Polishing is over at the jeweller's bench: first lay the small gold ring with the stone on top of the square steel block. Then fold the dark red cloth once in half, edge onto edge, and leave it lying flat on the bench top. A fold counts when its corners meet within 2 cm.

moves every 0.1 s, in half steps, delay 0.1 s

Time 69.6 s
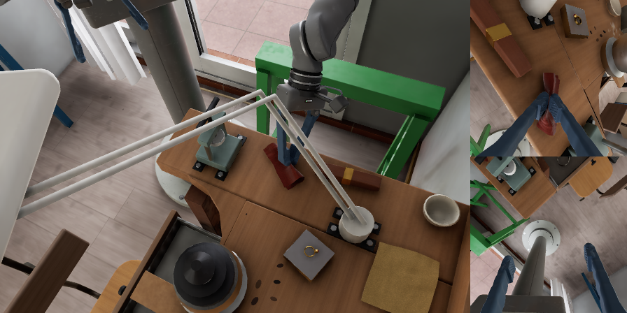C560 R423624390500600500415500448124e347579359 L506678342480580444415457469002e560603448

L508504503514498463500
L506502502512498469500
L504502501508500481500
hold
hold
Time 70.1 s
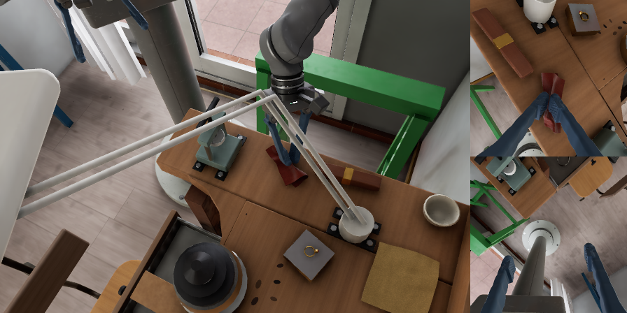C560 R423624390500600500415500448124e347579359 L508678343500587452408481465002e554594438

hold
hold
hold
L499500502497500508500
L499498502495500516500
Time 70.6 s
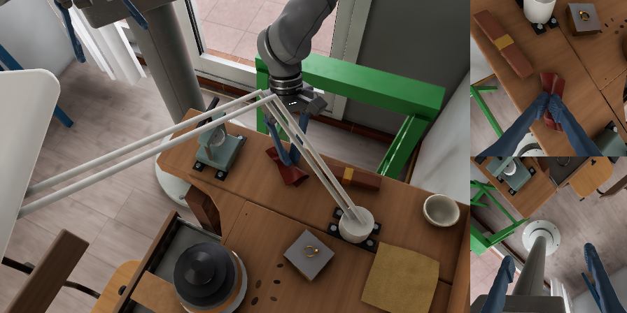C560 R423624390500600500415500448124e347580359 L508678343501588452408483465002e553593438

L499496504490500528500
L499492502487500536500
L499492504484500539500
L499490502483500540500
L499492504484500543500
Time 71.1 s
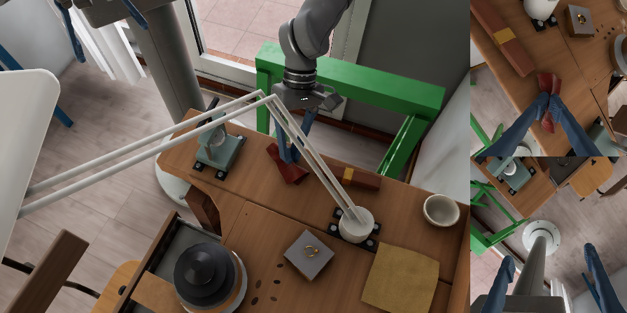C560 R423624390500600500415500448124e347580359 L507677344484582446414461467002e559600446

L499494504484500543500
L499496504484500543500e522546556
L500496503484500543500e517546552
L500496503484500543500
L500498503484500543500
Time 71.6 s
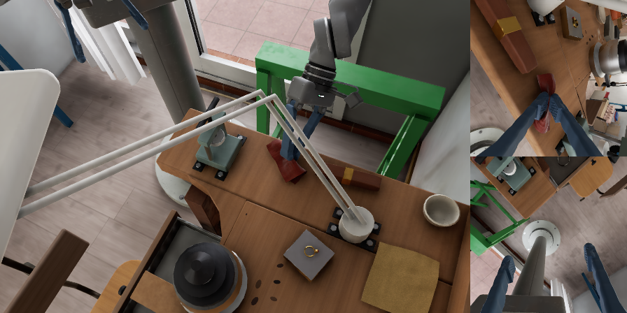C560 R423624390500600500415500448124e347580359 L507676344461568437430434473002e564610458

L500500503482500542500
L502504504482500542500
L503504505484498543500
L503504505485498542500
L502502504486498537500
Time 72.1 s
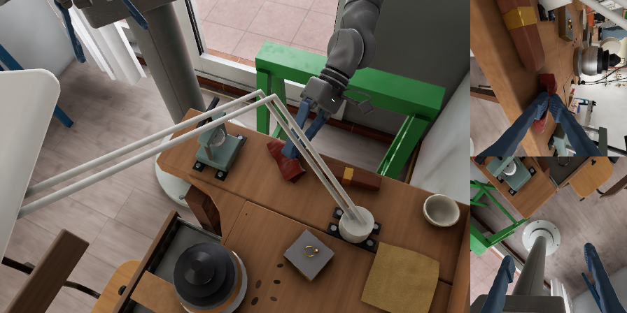C560 R423624390500600500415500448124e347580359 L507677345444546431453414482002e565624467

L502502504486500530500
L500502503489500520500
hold
hold
hold
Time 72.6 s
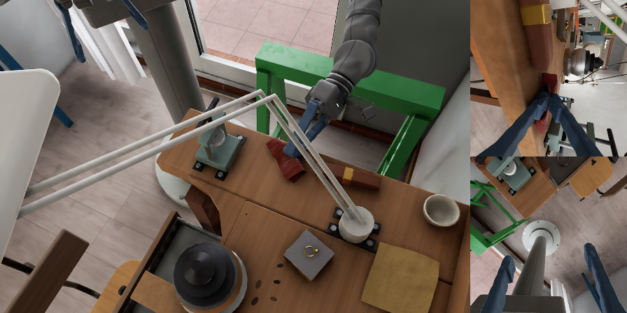C560 R423624390500600500415500448124e347580359 L508677346438531428468406488002e563638473

hold
L500496500
L498484499502500497500
L495468496502500494500
L481450485505500491500
L468444472504500488500
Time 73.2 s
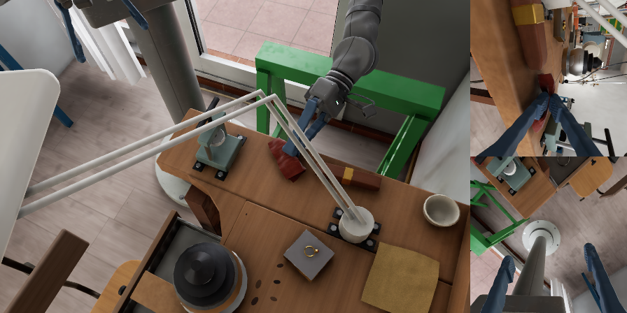C560 R423624390500600500415500448124e347580359 L507674346438532428466407487002e564636472

L449454455504500488500
L434474442503500490500
L426496436
L430510437501500496500
L446520452
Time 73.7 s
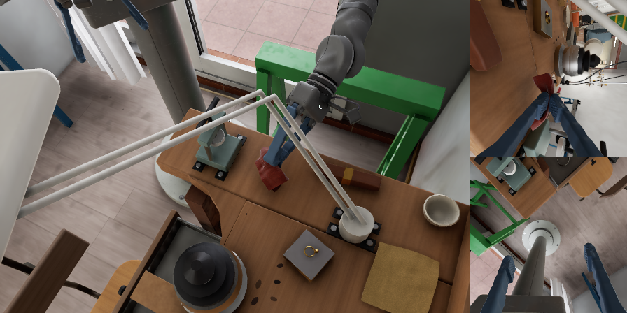C560 R423624390500600500415500448124e347579359 L495667335440538429460409485002e563626460

L468528469
L493528489501498498500
L510524503
L524520514
L532520521
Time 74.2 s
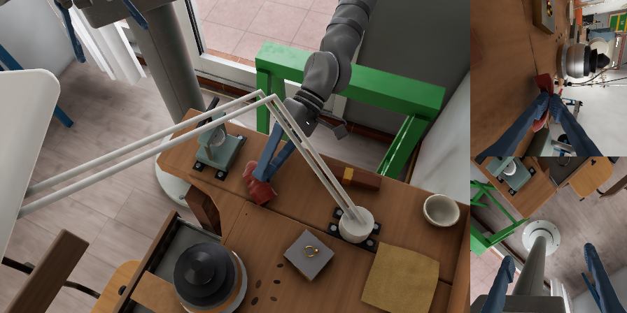C560 R423624390500600500415500448124e347579359 L491672331441539429459410484002e560627452

L535520523
L537518524
L537514524
L538512526
L535508523
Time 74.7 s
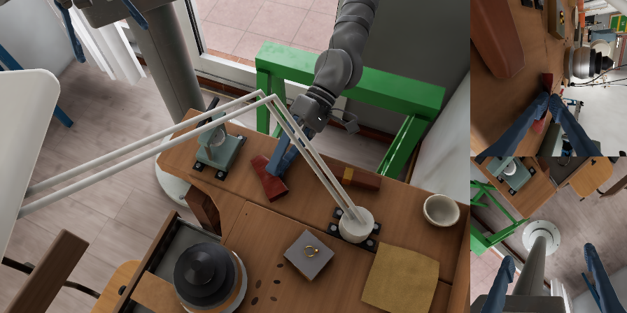C560 R423624390500600500415500448124e347580359 L498676336441539429459410484002e562631458

L531504519
L520504513500502500500
hold
hold
hold
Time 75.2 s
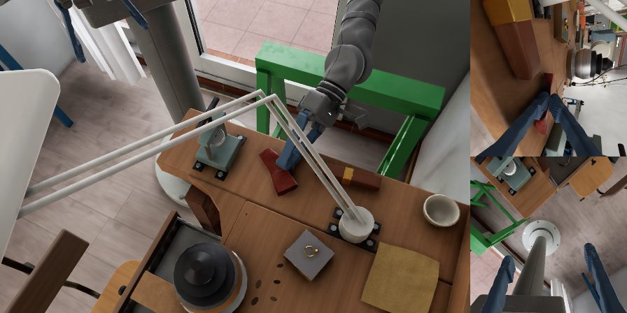C560 R423624390500600500415500448124e347580359 L503677339441539429459410485002e563633463

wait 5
L502496501500500500512
L502490501500500500516
L503488502
L505490504
L509496507501500498500
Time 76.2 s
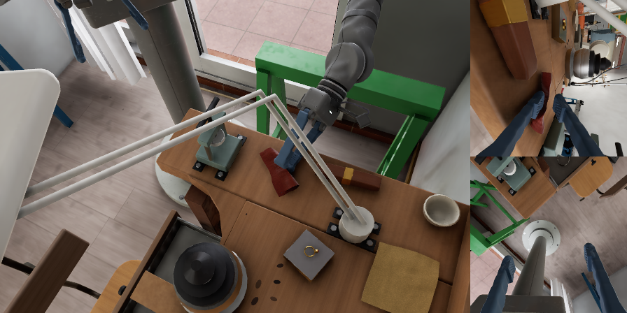C560 R423624390500600500415500448124e347580359 L504675339441539430459410485018e563632464

L513496513501500496500
L518494517502500494500
L522492520503500490507
L526482526507500482500
L528472530510500475512
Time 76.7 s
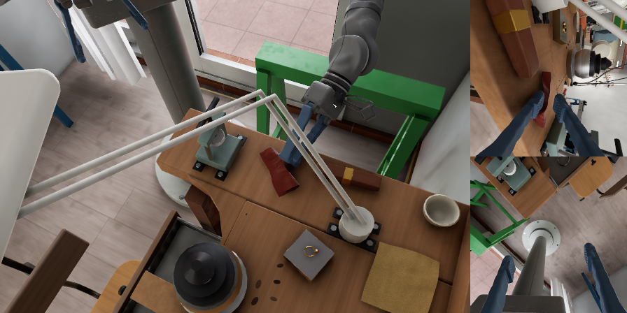C560 R423624390500600500415500448124e347580359 L507674342443542430455412483018e564629466

L522464530512500469500e514408508
L513462523515500466500
L503466515512500469500
L498474509509500476500
L499486504506500487500
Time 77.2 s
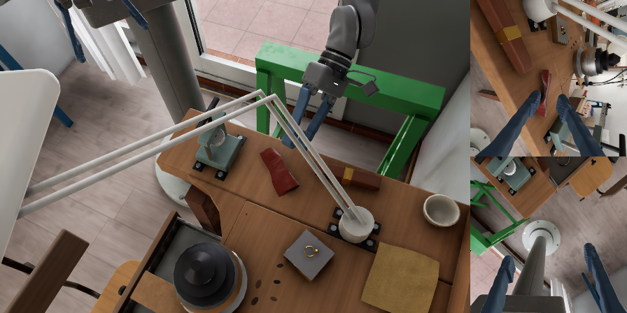C560 R422624390500600500415500448124e347580359 L510667347454559434438425477030e567613468

hold
hold
hold
L491498511498496493535
L484496523496492486540
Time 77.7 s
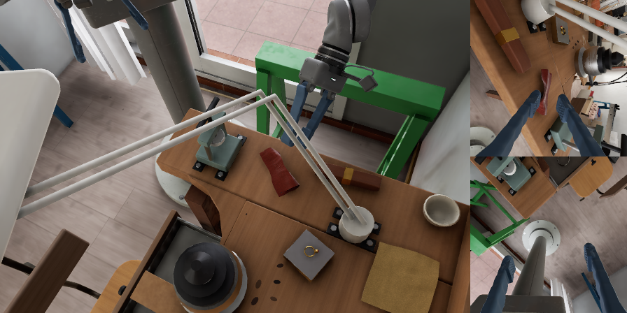C560 R423624390500600500415500448124e347580359 L510666347456562435435428476030e566610467

L474492538492486478540
L470488548490484474540
L469486549487482474540
L472486544486482476539
L479488532489486481500
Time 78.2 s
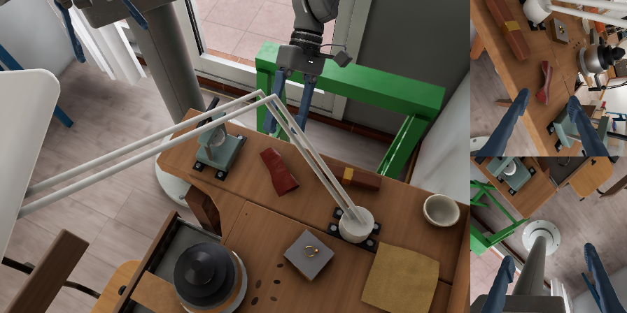C560 R423624390500600500415500448124e347580359 L504665356473563428427437473070e567607471

L489490517
hold
hold
hold
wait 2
L499504507502498504483
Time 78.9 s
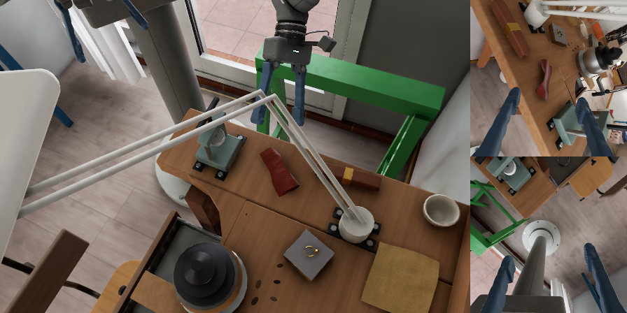C560 R423624390500600500415500448124e347580359 L502663359480562424424441471101e567608472

L502510517507498508467
L505518532515496517500
L508526545521494525460
L508534555524492531474
L507542559524490534482
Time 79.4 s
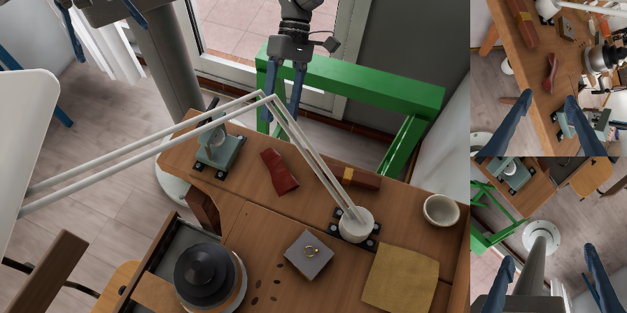C560 R423624390500600500415500448124e347580359 L503666364476566429431437464055e568608475

L502554555519486538500e503514551
L500564548513482536494
L498574542505478535500
L496578537501476531500
L493566528497478526500
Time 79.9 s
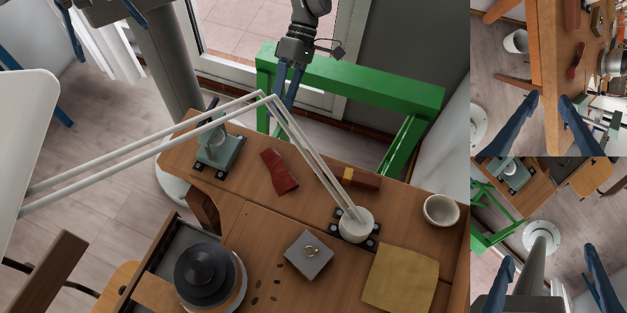C560 R423624390500600500415500448124e347580359 L504679374467566432454426451036e568612486

L494550521498484519500
L496528512498490512500
hold
hold
hold
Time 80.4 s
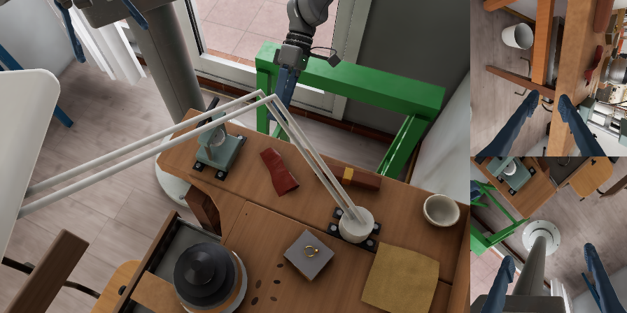C560 R423624390500600500415500448124e347580359 L503687378467561428467421448036e568618490

hold
L500492497504498501503
L501482493510496500506
L500466487520490503500
L500452484529486505509
L499440482538484507500e502454443
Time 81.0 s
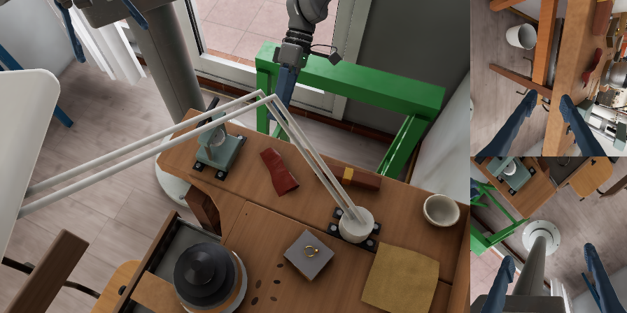C560 R423624390500600500415500448124e347580359 L503684377468566431470425442045e568617488

L499434479541482507500
L499436476542482508500
L498442470541480512504
L499456463539478516500
L498470455535476520500
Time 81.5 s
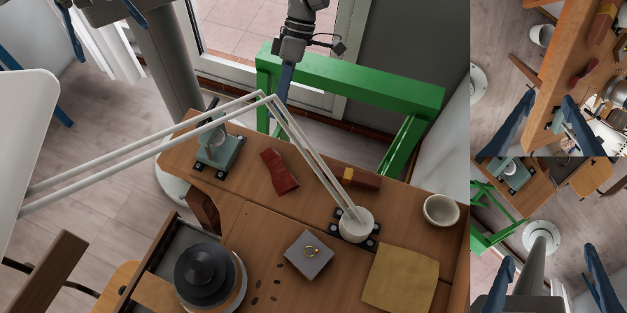C560 R423624390500600500415500448124e347579359 L503671372471581448484443419049e568608476

L498484448533474523500
L499492443530474526503
L499494440530472526500
L499494440530472526500
L499494440528472525500
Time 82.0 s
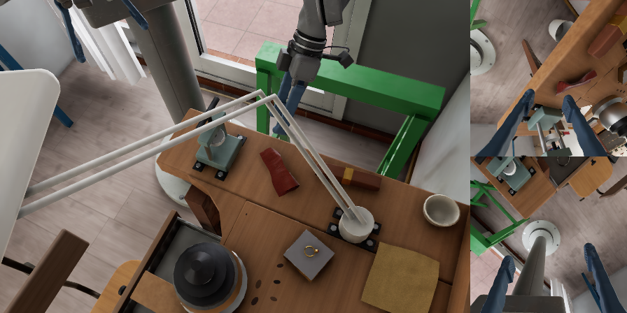C560 R423624390500600500415500448124e347579359 L503668361465586463508463407052e565605460

L499496440527472527500e477498436
L497500439527472527500
L497504436526472526500
L497512433524470524500
L498518435522470520500
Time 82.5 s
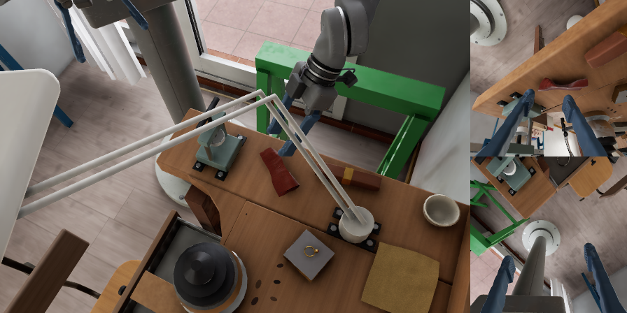C560 R423624390500600500415500448124e347579359 L502667348455585472532486406052e559605446

L498518445518476517500
L500514459511482512500
L499508476
L500504490503494502500
hold
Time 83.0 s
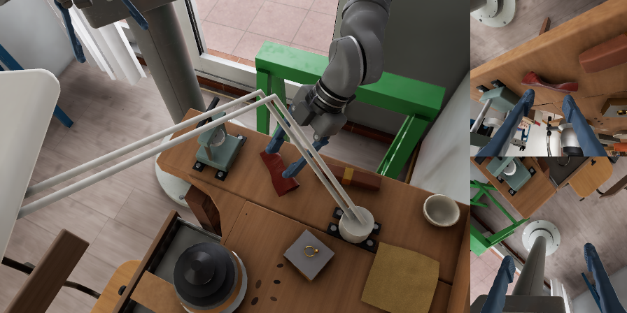C560 R423624390500600500415500448124e347579359 L502670339450583474546500411052e554608436

hold
L500500500
hold
L498504499
L497512498500500497500
L497520498501500496500
L500522497502500494500
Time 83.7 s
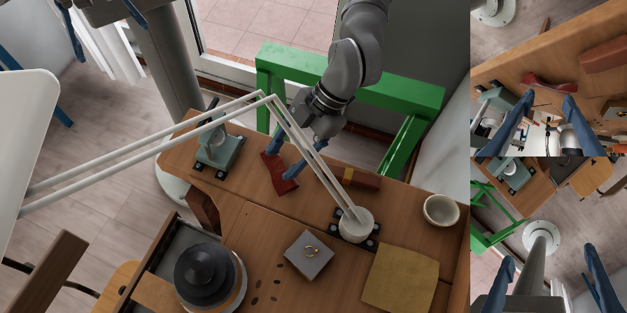C560 R423624390500600500415500448124e347580359 L502671338451583474546500411052e554609436

L503522500504500495500
L507520501504500495500
L508522503504500495500
L508520503502500494500
L506518502
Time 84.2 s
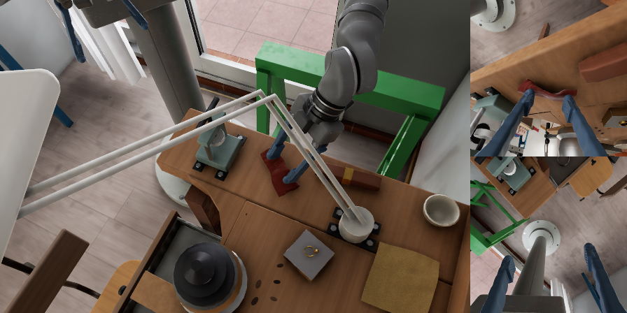C560 R423624390500600500415500448124e347580359 L502676338454586476546500411052e553609434

L504514501
L503512500
L500510500
L500508500
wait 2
L501506498503500500500
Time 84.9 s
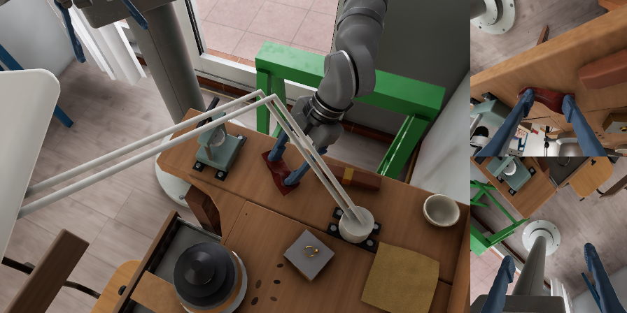C560 R423624390500600500415500448124e347580359 L503678339455586477546500411052e552610434

L501506498506500502509
L500506500506502502500
L499508502504504501500
hold
hold
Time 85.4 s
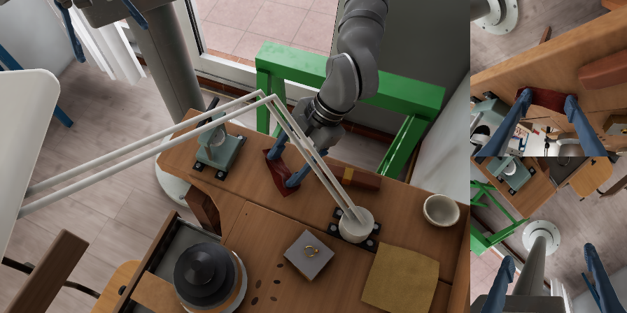C560 R422624390500600500415500448124e347580359 L503678339454586479546503411060e552610433

hold
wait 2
L500508503500504500506
L499508504500506500511
L499508504500508500500
L498508506500508500500
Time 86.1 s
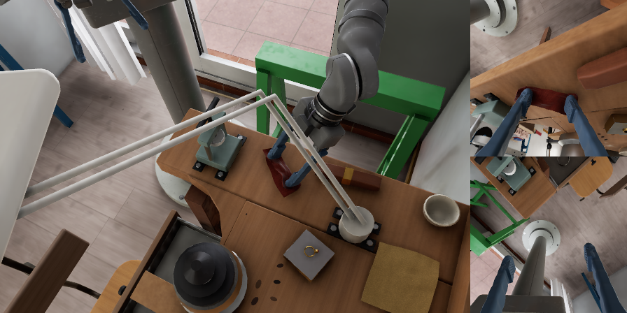C560 R422624390500600500415500448124e347580359 L503678339454587480543502410060e551610432

L498508506500508500500
hold
L499508502
hold
hold
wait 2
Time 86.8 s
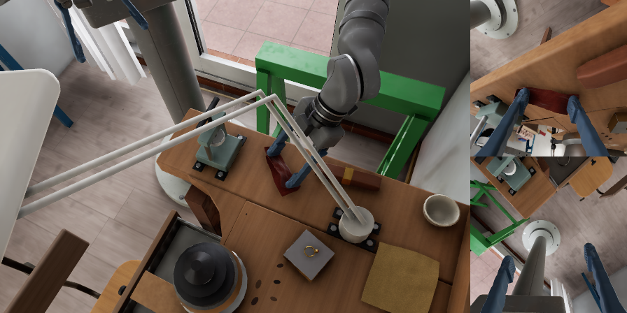C560 R423624390500600500415500448124e347580359 L503678339454587481540502408071e551610432

L499504502
L499502502
L499498502
L499494502
L500488500497500500500
L500482500496500502500
L502472501495500503500
L502466501496500505500
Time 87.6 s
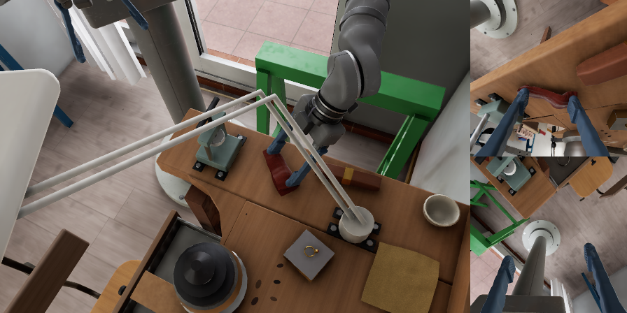C560 R423624390500600500415500448124e347580359 L503676339453586480540501408071e552609433

L504462501496500505500
L506464502498500506500
L506474502
hold
hold
